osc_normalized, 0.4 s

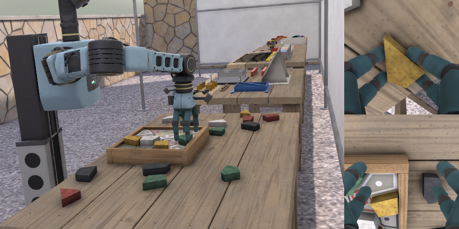R 449 -204 114, 0 1 -100, -26 -96 -1, 84, tips 19 -50 131, 19 50 131, -19 50 131, -19 -50 131. L 419 557 28, -1 0 -100, -46 89 0, 22, tips 19 14 130, 19 -25 131, -19 -24 131, -19 25 131. Base. Camera 476 -1552 464, -5 98 -21, 100 4 -7

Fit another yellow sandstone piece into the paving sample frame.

[0.418, -0.425, -0.070, -0.007, 0.008, -0.109, -0.52, 0.000, 0.000, 0.000, 0.000, 0.000, 0.000, 0.000, 0.000, 0.000, 0.000, 0.000, 0.000, -0.023, -0.197, 0.415, 0.013, -0.006, 0.181, 0.87, 0.000, 0.000, 0.000, 0.000, 0.014, -0.004, 0.000, 0.000, 0.000, 0.000, 0.000, 0.000, 0.000, 0.000, 0.000]
